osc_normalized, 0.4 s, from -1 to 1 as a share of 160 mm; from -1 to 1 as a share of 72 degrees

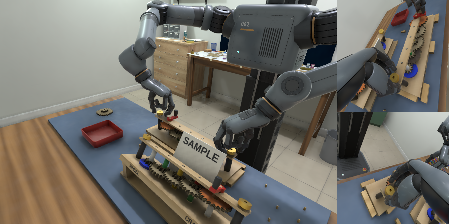R 502 -156 913, 1 1 -100, -53 85 0, 33, tips 16 21 124, 26 72 125, 6 71 125, -13 40 66. L 501 155 912, 0 0 -100, -71 70 0, 32, tips 17 -22 123, 26 -71 124, 6 -71 124, -13 -40 66. Camera 958 362 1260, -62 -64 -45, -73 68 3

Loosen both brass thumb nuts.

[0.001, 0.004, -0.004, 0.002, 0.001, -0.262, 0.30, 0.000, 0.000, 0.000, 0.000, 0.000, 0.000, 0.000, 0.000, 0.000, 0.000, 0.000, 0.000, 0.006, 0.006, -0.001, 0.006, -0.002, -0.254, 0.33, 0.000, 0.000, 0.000, 0.000, 0.000, 0.000, 0.000, 0.000, 0.000, 0.000, 0.000, 0.000]
